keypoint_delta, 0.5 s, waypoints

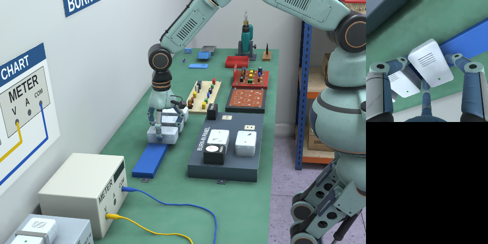R -94 656 1347, -1 100 0, -95 -1 -31, 72, tips 0 -43 146, 41 24 147, -36 19 146. Base. Camera 706, -2 42 91, 100 5 0

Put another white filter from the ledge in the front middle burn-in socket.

R501484500484499495516500505t500509498i487491498m510497499
